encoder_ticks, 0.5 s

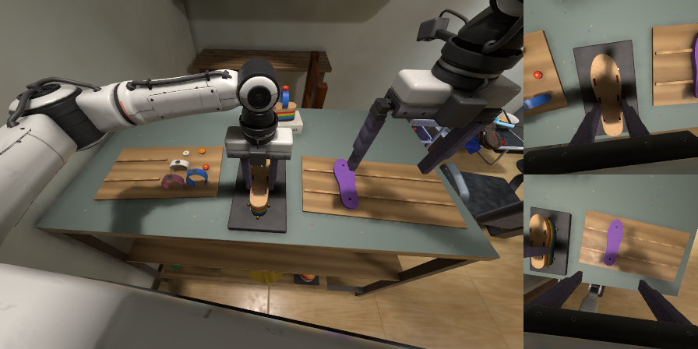R joints 102 44 -83 106 -78 102 -123, 429 -189 196, 1 0 -100, 12 -99 0, 128. L joints 82 25 -81 102 84 -96 83, 428 68 71, 1 0 -100, 12 -99 1, 46. Torso joints 311. Base. Head 10 52. Camera 142 13 474, 61 11 -78, 17 -98 0
3203,2548,1109,3250,1164,3211,645,128,2979,2332,1121,3208,2998,954,2993,46,311,0,0,2048,2162,2634

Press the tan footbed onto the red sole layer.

3204,2548,1110,3249,1165,3213,645,128,2984,2332,1128,3206,3011,945,2992,37,310,0,0,2048,2161,2634
